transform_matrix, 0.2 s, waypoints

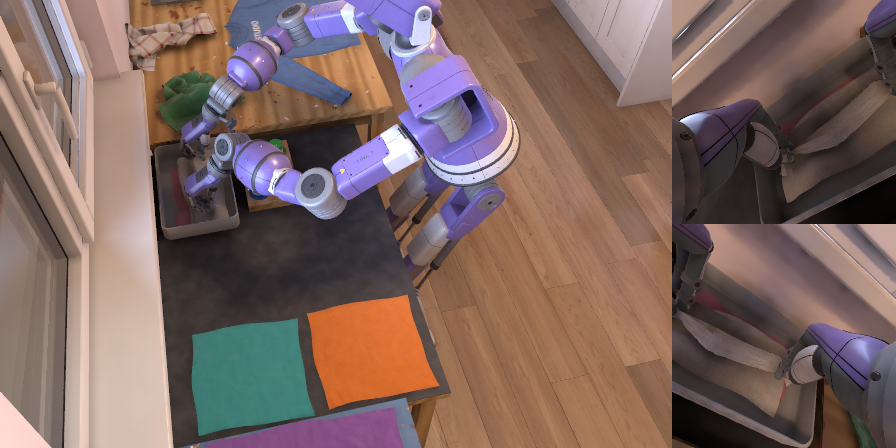R 590 -201 34, -3 1 -100, 100 -1 -3, 0, tips 11 53 121, 20 43 123, 3 65 124, -13 52 122. L 598 -25 37, -4 0 -100, -100 1 4, 0, tips 16 -36 125, 21 -49 125, 4 -44 124, -12 -47 122. Base. Camera 519 1186 1392, -14 -61 -78, -97 23 -1
right matrix: 0.011 1.000 -0.029 0.590 1.000 -0.010 0.006 -0.201 0.006 -0.029 -1.000 0.034; gripper: 0.000; thumb: 0.011 0.053 0.121; index: 0.020 0.043 0.123; middle: 0.003 0.065 0.124; ring: -0.013 0.052 0.122
left matrix: -0.013 -0.999 -0.039 0.598 -1.000 0.013 0.000 -0.025 0.000 0.039 -0.999 0.037; gripper: 0.000; thumb: 0.016 -0.036 0.125; index: 0.021 -0.049 0.125; middle: 0.004 -0.044 0.124; ring: -0.012 -0.047 0.122
base: 0.000 0.000 0.000

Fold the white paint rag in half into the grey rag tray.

right matrix: 0.011 0.997 -0.074 0.585 1.000 -0.010 0.007 -0.201 0.007 -0.074 -0.997 0.024; thumb: 0.021 0.086 0.098; index: 0.018 0.024 0.112; middle: 0.004 0.053 0.120; ring: -0.012 0.052 0.122
left matrix: -0.013 -0.996 -0.083 0.590 -1.000 0.013 0.001 -0.025 0.000 0.083 -0.997 0.025; thumb: 0.022 -0.081 0.099; index: 0.018 -0.023 0.111; middle: 0.006 -0.034 0.117
